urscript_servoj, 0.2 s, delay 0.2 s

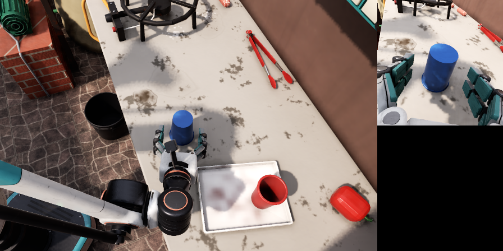R joints 72 65 152 65 92 -91, 452 -552 86, 85 31 -42, 34 -94 0, 98. Torso joints 210. Camera 132 -674 770, 46 15 -88, 40 -92 5
servoj([1.2536, 1.1368, 2.6460, 1.1333, 1.5980, -1.5873])
rq_move(47)
set_torso([0.210])

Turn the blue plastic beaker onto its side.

servoj([1.1967, 1.1746, 2.6599, 1.1342, 1.5520, -1.5654])
